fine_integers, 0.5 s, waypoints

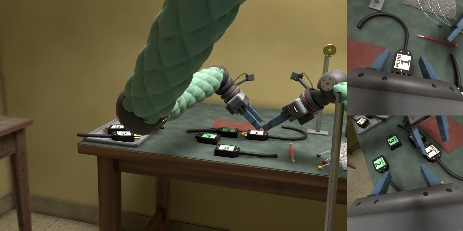R 715 187 889, 36 69 -64, 89 -46 0, 75. L 847 222 856, -6 -72 -69, -100 8 0, 74. Camera -366 298 1174, 95 17 -25, 18 -98 2
71490,18694,88936,-21345,-13002,-10086,7513,84717,22181,85560,16635,-18065,7096,7364

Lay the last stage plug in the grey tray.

71503,18717,88915,-21337,-13010,-10107,7513,84449,21386,82137,16454,-18180,7025,7364
